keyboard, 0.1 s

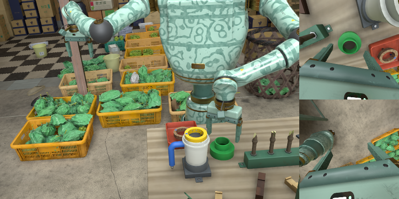R -378 430 1364, 0 100 0, -95 0 30, 110. L 219 622 872, 0 100 1, -83 0 56, 96. Base. Camera 706, -4 46 89, 100 8 0

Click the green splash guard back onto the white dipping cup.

L> a1 f9
